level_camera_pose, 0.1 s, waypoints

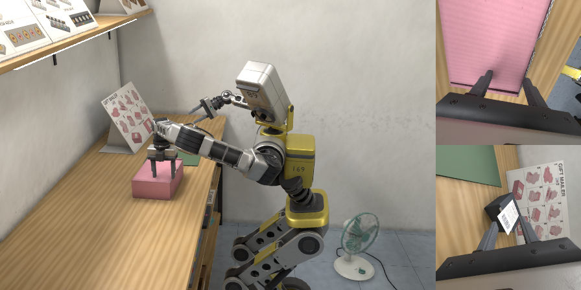R -129 732 2209, -86 46 -20, -47 -88 2, 46. L -215 772 1595, 1 100 0, 99 -1 -16, 66. Base. Camera 863, 0 37 93, 100 0 0
R468683802414546480453412502046 L446693649501600500599499484066 B500500500

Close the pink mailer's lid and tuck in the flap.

R467685810414545475456410491046 L446694649500600500599500484066
